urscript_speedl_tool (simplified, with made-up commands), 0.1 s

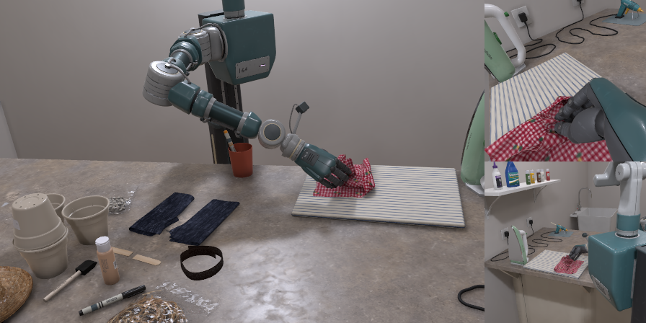R 217 591 1186, 67 66 34, 44 1 -90, 0, tips 15 36 126, 22 49 125, 4 48 126, -13 47 121, -28 49 109. Camera 1558, -4 41 91, 100 10 0

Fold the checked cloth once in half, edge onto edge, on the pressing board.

speedl(in_tool([0.005, -0.005, -0.002, 0.00, 0.00, 0.00]), a=5)
rq_move(255)
set_thumb([0.000, 0.000, 0.000])
set_index([0.000, 0.000, 0.000])
set_middle([0.000, 0.000, 0.000])
set_ring([0.000, 0.000, 0.000])
set_little([0.000, 0.000, 0.000])
